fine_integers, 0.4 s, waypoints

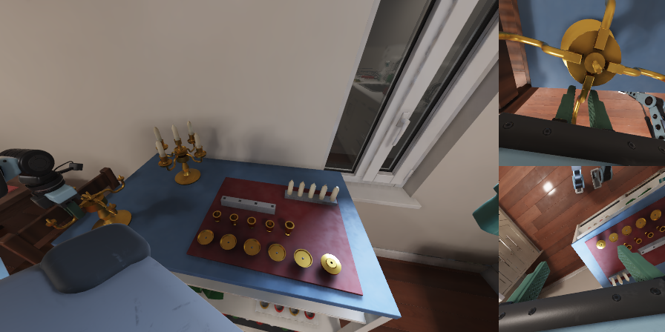R 335 -147 480, 0 0 -100, 0 100 0, 110. L 179 718 137, 0 1 -100, 16 -99 -1, 22. Base. Head 30 36. Camera 162 44 591, 70 40 -59, 50 -87 0
33460,-14656,47956,28,31383,38,11000,17871,71812,13663,-31191,-2582,-16,2159,0,0,0,5251,6352

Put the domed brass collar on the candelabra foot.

33459,-14661,47962,28,31381,39,11000,17856,71790,16162,-31191,-2582,3,2159,4,-2,0,5251,6347
